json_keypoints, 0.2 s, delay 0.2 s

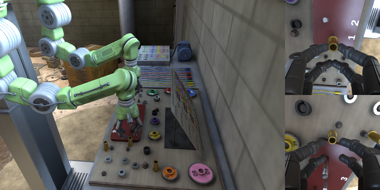R 475 -141 74, 0 0 -100, -94 -34 0, 27, tips 18 -21 146, 18 21 147, -18 21 146, -18 -21 146. L 455 113 128, 0 -1 -100, -100 -8 0, 13, tips 18 16 146, 18 -14 146, -18 -6 145, -18 6 145. Base. Camera 625 -765 656, -11 84 -53, 99 11 -4
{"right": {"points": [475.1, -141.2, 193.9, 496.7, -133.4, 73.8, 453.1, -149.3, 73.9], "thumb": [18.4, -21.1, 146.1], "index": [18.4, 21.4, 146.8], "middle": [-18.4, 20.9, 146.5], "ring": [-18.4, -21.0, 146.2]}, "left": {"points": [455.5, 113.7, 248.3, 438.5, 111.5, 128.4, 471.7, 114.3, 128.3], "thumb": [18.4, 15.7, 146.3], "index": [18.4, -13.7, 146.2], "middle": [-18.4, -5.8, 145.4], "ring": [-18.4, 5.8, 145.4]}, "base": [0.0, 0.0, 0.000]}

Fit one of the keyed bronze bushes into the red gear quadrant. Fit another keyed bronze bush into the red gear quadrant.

{"right": {"points": [473.9, -141.1, 177.1, 488.7, -134.4, 57.0, 458.3, -148.1, 57.1], "thumb": [18.4, -14.6, 146.1], "index": [18.4, 13.0, 146.8], "middle": [-18.4, 13.4, 146.5], "ring": [-18.4, -14.8, 146.2]}, "left": {"points": [455.7, 113.6, 248.5, 445.3, 112.0, 128.6, 465.3, 113.6, 128.5], "thumb": [18.4, 8.4, 143.5], "index": [17.4, -4.1, 142.5], "middle": [-18.4, 2.8, 141.3], "ring": [-18.4, -2.9, 141.3]}, "base": [-0.1, -0.1, 0.000]}
